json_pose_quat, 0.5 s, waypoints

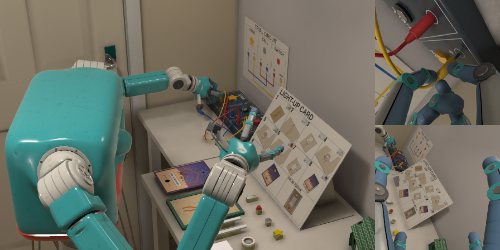R 438 -194 432, 32 94 -11, 94 -33 -12, 126, tips 0 -73 123, 72 0 123, 0 72 123, -72 0 123. L 436 745 79, 78 39 -49, -42 -26 -87, 0, tips 0 25 123, 10 0 124, 0 17 79, -6 0 123. Base. Camera 290 -1390 1159, 1 87 -50, 100 -2 -2
{"right": {"position": [0.438, -0.194, 0.432], "rotation": [0.419, -0.631, -0.397, -0.517], "gripper": 0.126, "thumb": [0.000, -0.073, 0.123], "index": [0.072, 0.000, 0.123], "middle": [0.000, 0.072, 0.123], "ring": [-0.072, 0.000, 0.123]}, "left": {"position": [0.436, 0.745, 0.079], "rotation": [0.423, -0.745, 0.435, -0.276], "gripper": 0.000, "thumb": [0.000, 0.025, 0.123], "index": [0.010, 0.000, 0.124], "middle": [0.000, 0.017, 0.079], "ring": [-0.006, 0.000, 0.123]}, "base": [0.000, 0.000, 0.000]}

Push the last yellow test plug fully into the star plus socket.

{"right": {"position": [0.437, -0.194, 0.432]}, "left": {"position": [0.437, 0.745, 0.074], "rotation": [0.427, -0.743, 0.438, -0.273], "thumb": [0.000, 0.025, 0.124], "index": [0.003, 0.000, 0.121], "middle": [0.000, 0.017, 0.080], "ring": [0.002, 0.000, 0.120]}, "base": [-0.001, 0.000, 0.001]}
